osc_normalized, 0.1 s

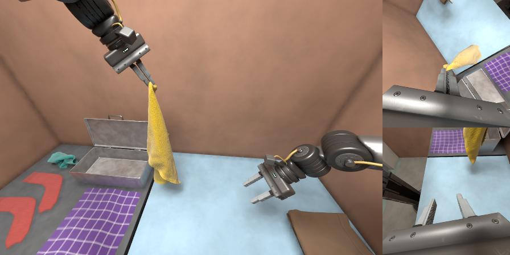R 434 -174 1174, -8 64 -76, 97 22 8, 50. L 571 187 1511, 28 -39 -88, -52 71 -48, 3. Base. Head 6 34. Camera 138 8 1641, 82 8 -57, 10 -100 0

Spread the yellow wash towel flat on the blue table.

[0.024, 0.001, -0.016, 0.052, 0.013, -0.016, 0.10, -0.006, -0.028, -0.007, 0.030, 0.013, -0.100, 0.89, 0.000, 0.000, 0.000, 0.000, 0.000]
